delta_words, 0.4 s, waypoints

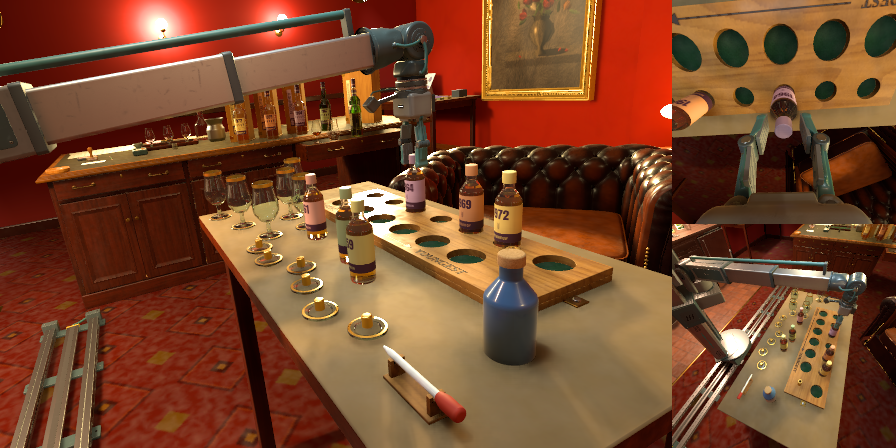R 149 174 921, 0 100 0, -41 0 91, 41. Base. Camera 309, -3 31 95, 100 9 0

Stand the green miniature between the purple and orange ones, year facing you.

R left 42 up 48 near 34 ccw 23 open 11 B500500500
